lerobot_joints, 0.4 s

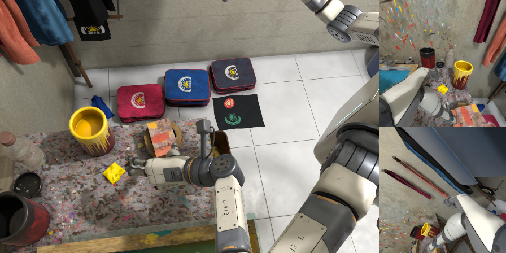R joints 34 29 -11 81 -83 57 -147, 555 -103 1048, -4 100 -9, 99 3 -12, 96, tips 15 -12 123, 21 106 124, 4 106 125, -13 107 122, -28 104 102. L joints -12 92 -25 139 -1 -66 155, 401 308 922, 59 -26 -76, -49 -86 -9, 96, tips 15 12 123, 24 -106 124, 6 -107 125, -10 -40 66, -22 -39 60. Torso joints 574. Camera 208 472 1658, 21 -35 -91, -79 -61 5
{"right_j1.pos": 33.7, "right_j2.pos": 29.2, "right_j3.pos": -10.7, "right_j4.pos": 81.1, "right_j5.pos": -82.6, "right_j6.pos": 56.9, "right_j7.pos": -146.6, "right_grip.pos": 100, "right_thumb_x.pos": 14.9, "right_thumb_y.pos": -12.0, "right_thumb_z.pos": 123.1, "right_index_x.pos": 21.1, "right_index_y.pos": 105.6, "right_index_z.pos": 124.2, "right_middle_x.pos": 3.9, "right_middle_y.pos": 106.3, "right_middle_z.pos": 125.3, "right_ring_x.pos": -12.5, "right_ring_y.pos": 106.7, "right_ring_z.pos": 121.6, "right_little_x.pos": -28.1, "right_little_y.pos": 104.3, "right_little_z.pos": 102.2, "left_j1.pos": -11.7, "left_j2.pos": 91.8, "left_j3.pos": -25.5, "left_j4.pos": 138.8, "left_j5.pos": -1.0, "left_j6.pos": -66.3, "left_j7.pos": 155.4, "left_grip.pos": 100, "left_thumb_x.pos": 15.3, "left_thumb_y.pos": 12.0, "left_thumb_z.pos": 122.9, "left_index_x.pos": 23.8, "left_index_y.pos": -105.6, "left_index_z.pos": 124.1, "left_middle_x.pos": 6.4, "left_middle_y.pos": -106.6, "left_middle_z.pos": 125.2, "left_ring_x.pos": -9.9, "left_ring_y.pos": -40.1, "left_ring_z.pos": 66.1, "left_little_x.pos": -21.5, "left_little_y.pos": -38.8, "left_little_z.pos": 59.7, "t1.pos": 573.9}

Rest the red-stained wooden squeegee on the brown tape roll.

{"right_j1.pos": 33.7, "right_j2.pos": 29.2, "right_j3.pos": -10.8, "right_j4.pos": 81.1, "right_j5.pos": -82.6, "right_j6.pos": 56.9, "right_j7.pos": -146.6, "right_grip.pos": 100, "right_thumb_x.pos": 14.9, "right_thumb_y.pos": -12.0, "right_thumb_z.pos": 123.1, "right_index_x.pos": 21.1, "right_index_y.pos": 105.6, "right_index_z.pos": 124.2, "right_middle_x.pos": 3.9, "right_middle_y.pos": 106.3, "right_middle_z.pos": 125.3, "right_ring_x.pos": -12.6, "right_ring_y.pos": 106.7, "right_ring_z.pos": 121.6, "right_little_x.pos": -28.2, "right_little_y.pos": 104.3, "right_little_z.pos": 102.2, "left_j1.pos": -11.9, "left_j2.pos": 97.3, "left_j3.pos": -27.0, "left_j4.pos": 139.3, "left_j5.pos": -1.1, "left_j6.pos": -64.5, "left_j7.pos": 160.7, "left_grip.pos": 100, "left_thumb_x.pos": 15.2, "left_thumb_y.pos": 12.1, "left_thumb_z.pos": 122.8, "left_index_x.pos": 23.7, "left_index_y.pos": -105.8, "left_index_z.pos": 123.7, "left_middle_x.pos": 6.3, "left_middle_y.pos": -107.3, "left_middle_z.pos": 124.7, "left_ring_x.pos": -10.0, "left_ring_y.pos": -40.1, "left_ring_z.pos": 65.5, "left_little_x.pos": -21.7, "left_little_y.pos": -38.8, "left_little_z.pos": 59.4, "t1.pos": 573.9}
